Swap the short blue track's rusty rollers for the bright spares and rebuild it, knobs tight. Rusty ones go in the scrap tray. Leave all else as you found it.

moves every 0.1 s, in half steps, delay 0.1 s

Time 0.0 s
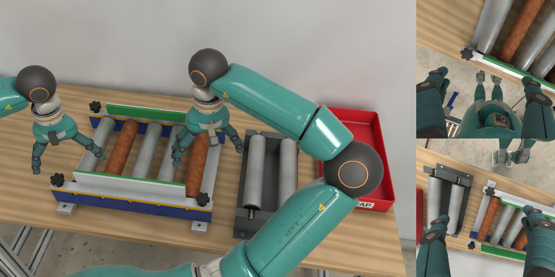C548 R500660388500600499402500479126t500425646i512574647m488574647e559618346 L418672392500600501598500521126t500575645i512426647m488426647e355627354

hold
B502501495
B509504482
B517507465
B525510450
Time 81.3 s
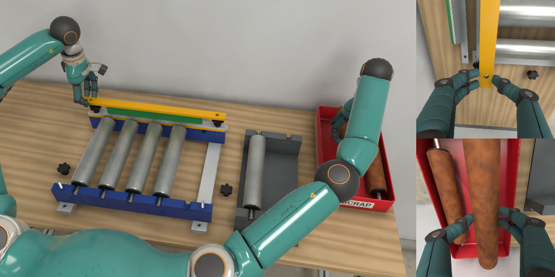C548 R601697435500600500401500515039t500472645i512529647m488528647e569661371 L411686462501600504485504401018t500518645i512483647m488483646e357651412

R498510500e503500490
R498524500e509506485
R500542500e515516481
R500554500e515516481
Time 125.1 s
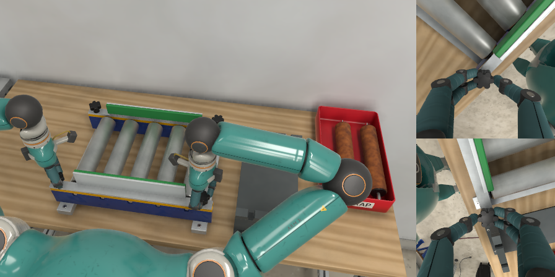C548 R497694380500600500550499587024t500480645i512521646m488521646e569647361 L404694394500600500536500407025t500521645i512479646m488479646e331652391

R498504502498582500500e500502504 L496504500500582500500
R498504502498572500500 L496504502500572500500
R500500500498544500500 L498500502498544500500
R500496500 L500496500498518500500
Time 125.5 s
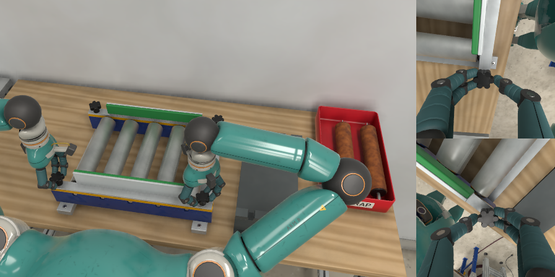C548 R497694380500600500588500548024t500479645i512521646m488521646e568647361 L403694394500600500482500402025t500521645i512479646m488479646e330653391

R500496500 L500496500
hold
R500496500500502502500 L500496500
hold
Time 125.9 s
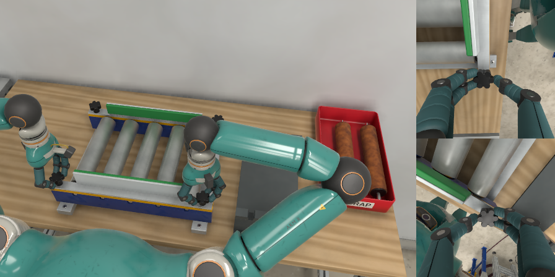C548 R497694380500600500589500545025t500479645i512521646m488521646e568647361 L403693394500600500479500402025t500521645i512479646m488479646e330653391

R500496500500500500500t500513496i500490497m500490497 Lt500488496i500510497m500509498
R500498498t500504499i500497499m500496499 L500498500t500496499i500503499m500503499
R500500498t500499500i500501500m500501500 L500500500t500501500i500499500m500499500
Rt500498500i500502500m500502500 Lt500502500i500498500m500498500
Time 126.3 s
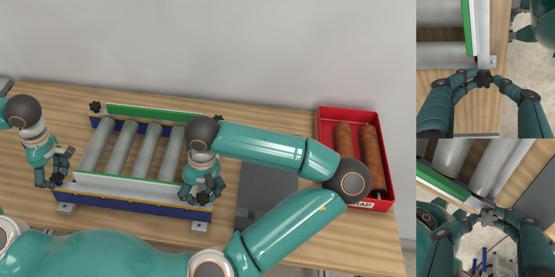C548 R497694380500600500589500545026t500478646i512521646m488521646e568647361 L403693395500600500479500402026t500522645i512479646m488479647e330653391

R500502500t500497500i500503500m500503500 L500502500t500503500i500497500m500497500
Rt500496500i500504500m500504500 Lt500504500i500496500m500496500
Rt500488500i500513500m500512500 Lt500512500i500488500m500488500
Rt500488500 Lt500512500i500488500m500488500
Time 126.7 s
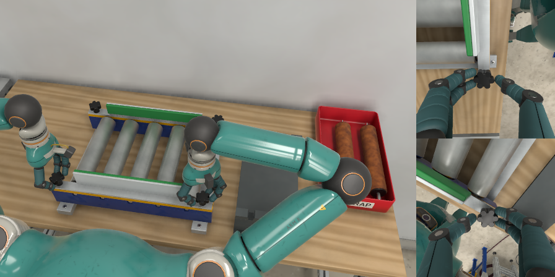C548 R497694380500600500589500545038t500472646i512527647m488527647e568647361 L403694395500600500479500402038t500528646i512473647m488473647e330653392

Rm500509500
hold
hold
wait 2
R500500502500486500500 L496500504500498500500
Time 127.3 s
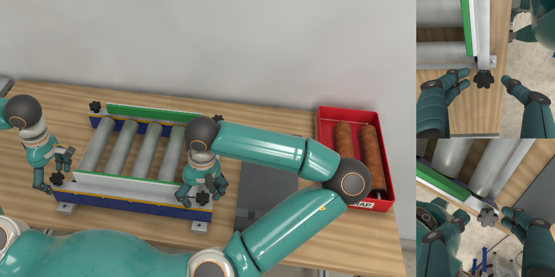C548 R497694380500600500589500545055t500463646i512536646m488536646e568647361 L403694395500600500479500402056t500537645i512464646m488464647e330653392

R498500504500468500500 L493500509500496500500
R494498506500446500500 L489500513500494500500
R495498508502430500500 L489498515500494500500
R495498510502422500500 L489498517500492500500
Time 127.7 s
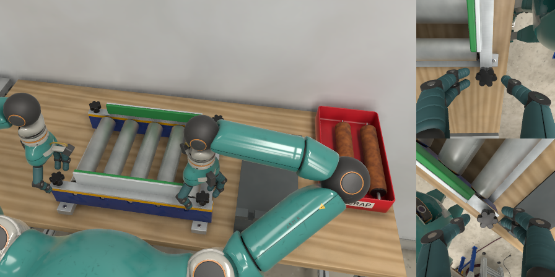C548 R496694382500600500567500574055t500463646i512536646m488536646e568648364 L401693397500600499482500402056t500537645i512464646m488464647e329654390

R495498510502420500500e493506517 L491498517502492500500
R495498508500428498500e495502514 L499498514
R497498508500440498500 L505500512
R503500514500464500500 L507500512
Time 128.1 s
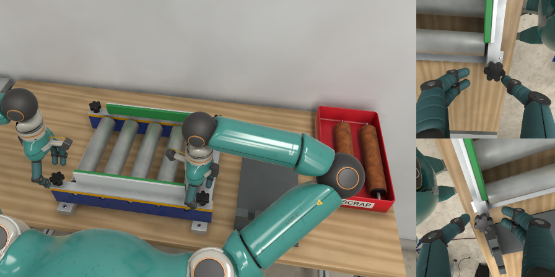C548 R495693383500600500525500597055t500463646i512536646m488536646e566650367 L401693400501600500486500401056t500537645i512464646m488464647e329655390

R508500524 L505500512
R498500534 L498500522
R487500541 L490500535500500500500t500497500
R491502539 L493502537t500494499
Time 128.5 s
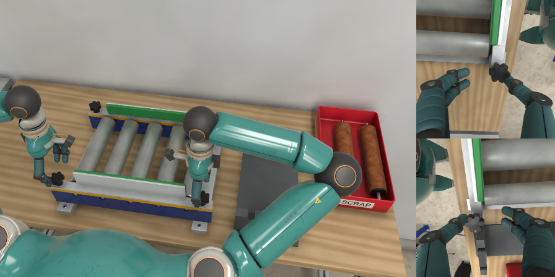C548 R495693388500600499514501599061t500457646i512536646m488536646e565651370 L400693403500600500486500401061t500543646i512464646m488464647e329655391

R502502530t500508499 L502502530t500492499
R513502519t500508499 L513500519t500492499
R523502512t500508499 L521498511t500493500
R528500504 L528500504e519488517
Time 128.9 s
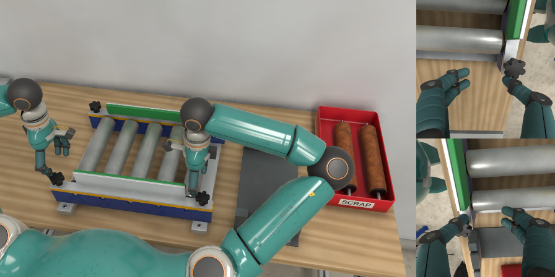C548 R495693394500600500515500599054t500465645i512536646m488536646e565652371 L401693409500600500485500401054t500535645i512464646m488464647e331656394

R532500498 L532500500
R533502490t500499500 L533500492t500502500
R531502484t500496501 L531500484t500505500
R524502478t500493501 L524500478t500507501
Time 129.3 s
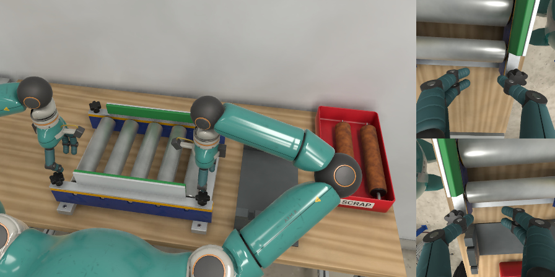C548 R501693394500600500515500599047t500471644i512536646m488536646e569653366 L407693409500600500485500401048t500529644i512464646m488464647e335653398

R518502475t500491502 L518500475t500509501
R508502473t500489502 L508500475t500511501
R498502476t500489502 L498502476t500511501
R487500481t500490501 L487502481t500510501
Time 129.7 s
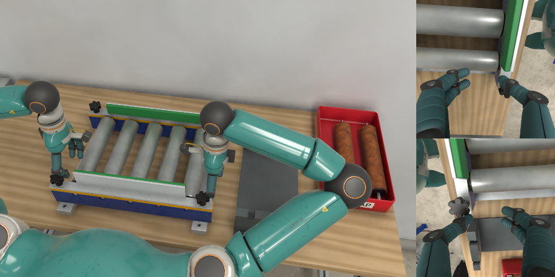C548 R505694390500600500515500599052t500467645i512536646m488536646e571654362 L410693404500600500486500401052t500533645i512464646m488464647e337652398

R477500486t500491500 L479502485t500510501
R469500492 L469502492t500508501
R464500501t500497500 L462502501
R463500509t500502500 L463502509t500498500
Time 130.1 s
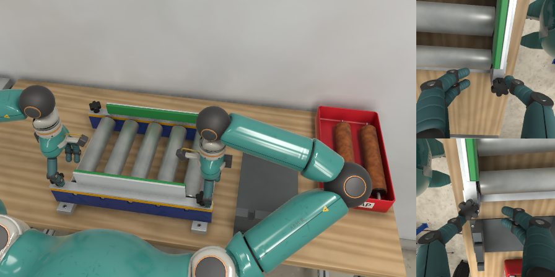C548 R501694387500600500514500599063t500455646i512536646m488536646e569652365 L407693402501600500486500401065t500546646i512464646m488464647e333653395

R467500516t500506500 L467502514t500493500
R476500522t500509500 L475500520t500490500
R482500525t500511500e483492517 L482500523t500488500
R492500525t500512500 L492500525t500487499
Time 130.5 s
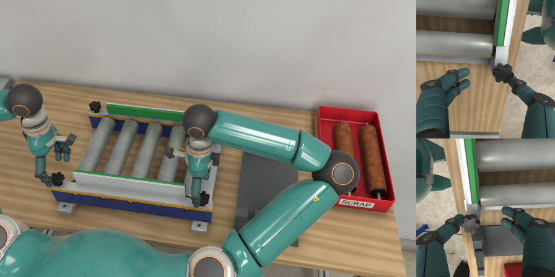C548 R494694390500600499514501599064t500455646i512536646m488536646e565651371 L400693405500600500486500401064t500545646i512464646m488464647e329656392

R502500522t500513499 L502500524t500487499e504498504
R513500519t500511499 L513500519t500489499e511492509
R523500512t500508499 L521500513t500491499
R529500506t500505499 L527500506
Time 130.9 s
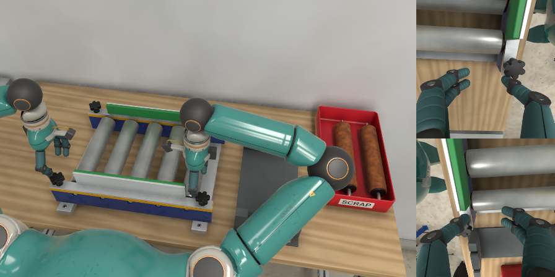C548 R496694394500600500515500599052t500467645i512536646m488536646e565651371 L401694409500600500485500401052t500533645i512464646m488464647e331655393

R530502498 L530500500t500498500
R531502490t500498500 L531500492t500501500
R529502484t500496501 L529500484t500504501
R525502480t500493501 L524500478t500507501
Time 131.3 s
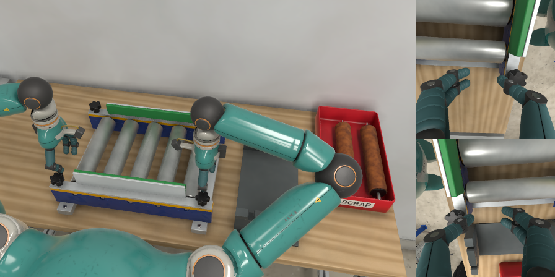C548 R502694394499600500515500599047t500472644i512536646m488536646e569653366 L407694408500600500486500401047t500528644i512464646m488464647e335654398

R518502477t500491501 L518500477t500509501
R508502475t500489502 L508500475t500510501
R498500476t500489502 L498500476t500511501
R488500479t500490501 L489502481t500510501
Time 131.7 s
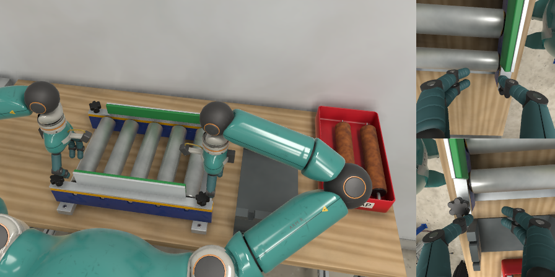C548 R505694390500600500515500599051t500468645i512536646m488536646e571654362 L410693404500600500486500401051t500532645i512464646m488464647e337652399

R479500483t500490501 L479502485t500510501
R467500492 L467502492t500509501
R462500501 L462502499
R463500511t500501500 L461502509t500499500
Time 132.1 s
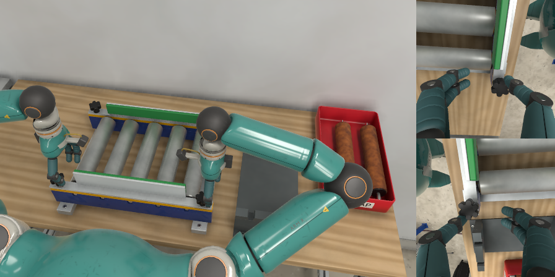C548 R501694387500600500514500599063t500455646i512536646m488536646e569652365 L407693401501600500487500401065t500546646i512464646m488464647e333654395

R467500516t500505500 L467502516t500494500
R476500522t500508499 L476500522t500491500
R484500523t500511499 L481500521t500489500
R491500517t500512499 L491500517t500487499
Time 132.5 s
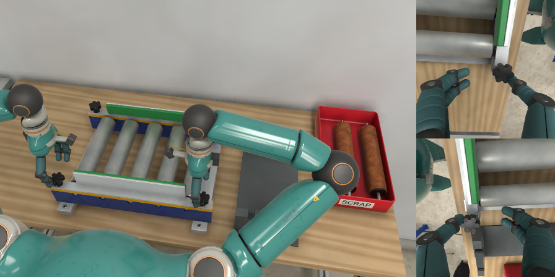C548 R495694390500600499514501599065t500453646i512536646m488536646e565651371 L400694404500600500486500401066t500547646i512464646m488464647e329656391

Rt500513499 Lt500487499
Rt500511499 Lt500489499
Rt500510499 Lt500490499
hold
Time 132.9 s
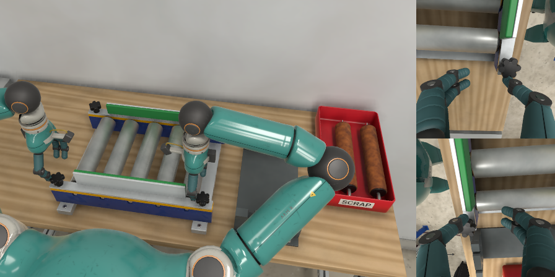C548 R493694391500600500515500599056t500463645i512536646m488536646e564651372 L399694406500600500485500401056t500537645i512464646m488464647e329656391

hold
Rt500504500
Lt500498500
Rt500501500 Lt500499500
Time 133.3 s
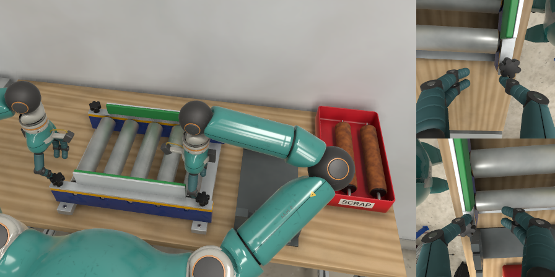C548 R493694391500600500515500599052t500467645i512536646m488536646e564651372 L399694406500600500485500401051t500533645i512464646m488464647e329656392

Lt500501500
R505502508t500499500 L505500508
R507502514 L507500514t500502500e504494502
R513500515t500499500 L513500515t500501500
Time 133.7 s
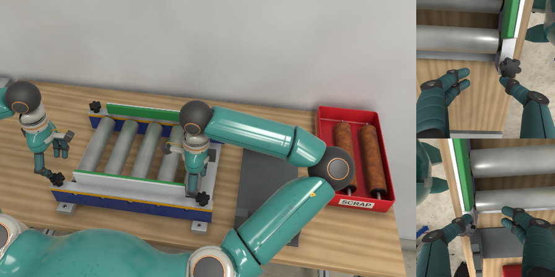C548 R494694392500600500515500599053t500466645i512536646m488536646e564652372 L400694407500600500485500401053t500535645i512464646m488464647e329656392

R519500513 L519500513t500501500
R527500506t500499500 L525500506t500501500
R532502498 L532500498t500502500
R533502490t500497501 L535500489
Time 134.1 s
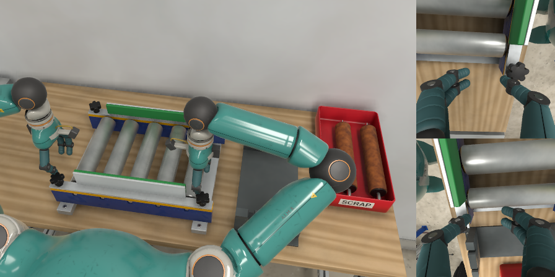C548 R497694395500600500515500599051t500467645i512536646m488536646e567653369 L403694409500600500485500401052t500533645i512464646m488464647e333654395

R533502482t500494501 L533500484t500507501
R526502476t500491501e520500467 L524500476t500509502
R518502473t500489501 L518500473t500510502
R506502473t500488501 L506502473t500511501
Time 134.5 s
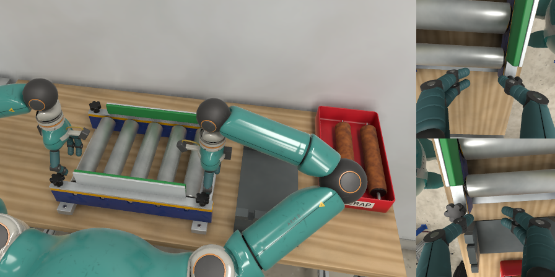C548 R504694392500600500515500599050t500469645i512536646m488536646e571654363 L409694407500600500486500401050t500531645i512464646m488464647e337653399

R498502476t500488501 L498502476t500511501
R487500481t500490501 L487502481t500510501
R479500485 L479502483t500509501
R471500492 L469502490
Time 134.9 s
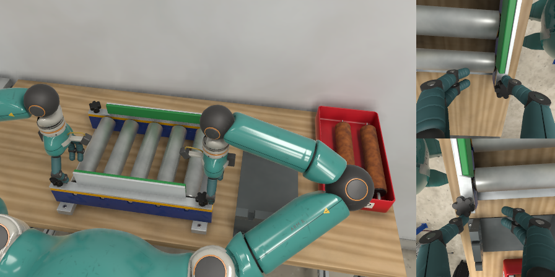C548 R504694388500600500514500599060t500459646i512536646m488536646e571653363 L410694403501600500486500401060t500541646i512464646m488464647e336653397

R466498498t500499500 L466500498t500502500
R465498509t500503500 L465500509t500497499
R467500516t500506500 L467502514t500493499
R473500520t500509500 L473502520t500490499
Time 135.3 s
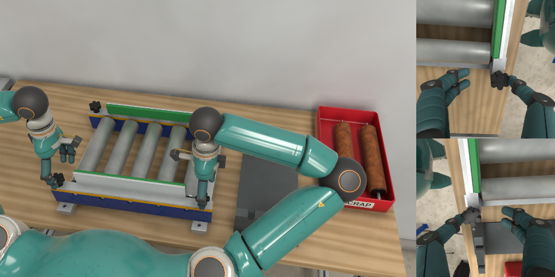C548 R497694388500600499514501599066t500452646i512536646m488536646e567652368 L403694402501600500486500401067t500548646i512464646m488464647e330655393

R482500523t500511500 L482502523t500488499
R492500525t500513499 L492500525t500487499
R502502524t500513499 L500500524t500487499
R511502519t500512499 L511500519t500488499
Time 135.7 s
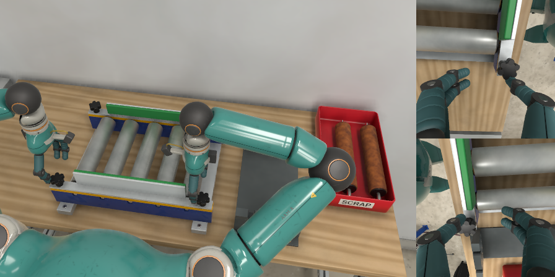C548 R494694392500600500515501599060t500458646i512536646m488536646e564652372 L399694406500600500485500401060t500541645i512464646m488464647e329656392

R521500513t500510499 L521500515t500491499
R527500506 L527500506t500495500
R530500500t500502500 L530500500e521488517
R531502492t500499500e520504470 L531500492t500501501
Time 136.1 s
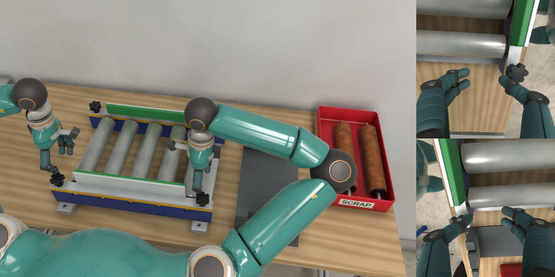C548 R498694395500600500515500599048t500470645i512536646m488536646e567653369 L403694409500600500485500401049t500530644i512464646m488464647e333655396

R531502486t500496500e522502466 L529500486t500504501
R525500480t500493501 L525500480t500506501
R518502477t500492501 L518500477t500508501
R508502475t500490501 L508500475t500510501
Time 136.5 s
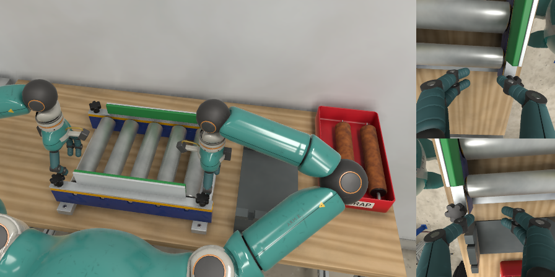C548 R504694392500600500515500599048t500471644i512536646m488536646e571654363 L410694406500600500486500401048t500530645i512464646m488464647e337652398

R500502476t500489501 L498500476t500510501
R488500479t500490501 L488502479t500511501
R479500483t500490501 L479502483t500510501
R469500492 L469502490t500510501
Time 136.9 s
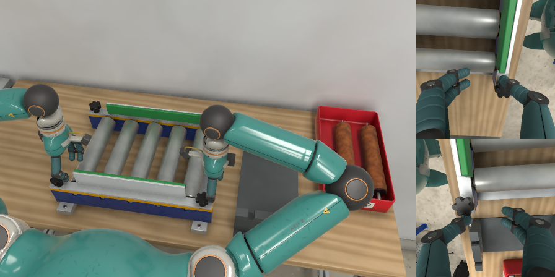C548 R504694388500600500514500599056t500463645i512536646m488536646e571653362 L410694403501600500486500401054t500535645i512464646m488464647e335652397

R464498501t500496501 L462502501
R463498509 L461502511
R467500514t500505500 L465502517t500495500
R479502514t500508500 L477500516t500491500
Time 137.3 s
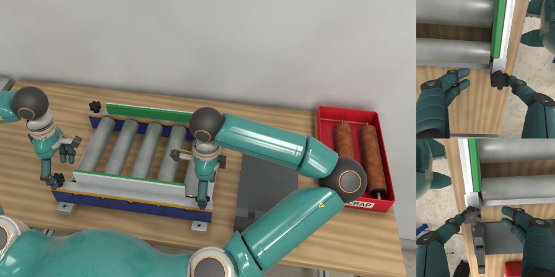C548 R497694388500600499514501599066t500452646i512536646m488536646e567652368 L403694402501600500486500401068t500549646i512464646m488464647e330655392

R490500507t500511500 L491500509t500488500
R493500486t500512499 L493500486t500487500
R492500467502500500500t500513499 L488500469500498502500t500485499
R496500468502486500500t500511499 L490500471500484500500t500488499
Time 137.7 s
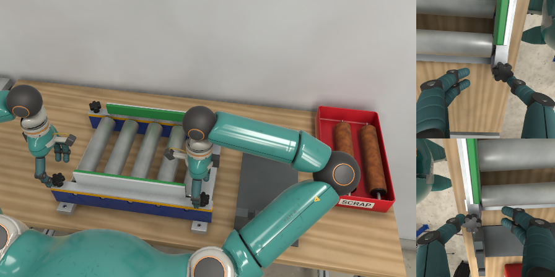C548 R495695386500600500514500599059t500460646i512536646m488536646e566651368 L400694401500600500486500401059t500540646i512464646m488464647e328655390

R501500480500470500500t500503500 L499500480500468500500t500496499
R507500489500450500500t500498500e507504491 L507500485500444500500t500502500
R513502491500436500500 L511502487500424500500t500504500
R513502491500442500500t500497500 L513502489500416502500e510482501
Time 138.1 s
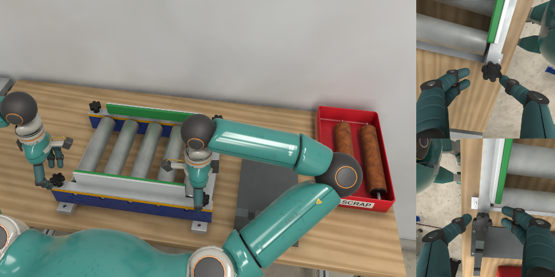C548 R496694382500600501486499599054t500465645i512536646m488536646e568652367 L400694397500600500518500402053t500534645i512464646m488464647e328654389

R510500493500456500500 L515500491498418502500e512480503
R506500498500476498500 L514500493500434500500e510490505
L510500497500452500500
L506500498500474500500
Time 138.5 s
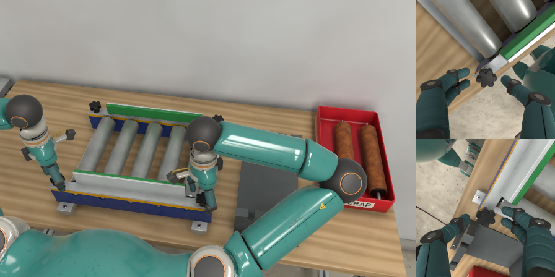C548 R498695381500600500460500592055t500463645i512536646m488536646e569653366 L403694395500600500566500425055t500536645i512464646m488464647e331651390

hold
L500500500
hold
hold
hold
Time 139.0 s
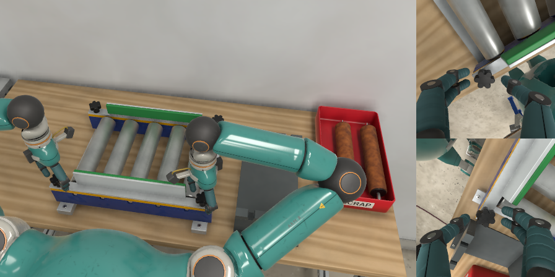C548 R498695381500600500460500592055t500463645i512536646m488536646e569653366 L404694395500600500571500430055t500536645i512464646m488464647e331651391

hold
Rt500507500i500493500m500493500 Lt500493500i500507500m500508500
R500500502t500512500i500488500m500488500 L500500498500502500500t500489500i500512500m500512500
R500500502500502502500t500512500i500488500m500488500 Lt500488500i500512500m500512500
Rt500512500i500488500m500488500 Lt500489500i500512500m500512500
Rt500512500i500488500m500488500 Lt500489500i500512500m500512500
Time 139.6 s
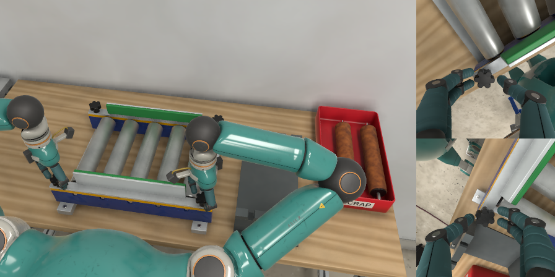C548 R498695381500600500461500592034t500474645i512525647m488525647e569653366 L404694395500600500571500429034t500526645i512475646m488475647e331651391

Rt500503500i500498500m500498500 Lt500497500i500502500m500501500
Rt500508497i500495498m500495498 Lt500492497i500504498m500505498
Rt500520491i500486494m500486494 Lt500480491i500513494m500514494
Rt500531484i500477490m500477490 Lt500470484i500523490m500524489
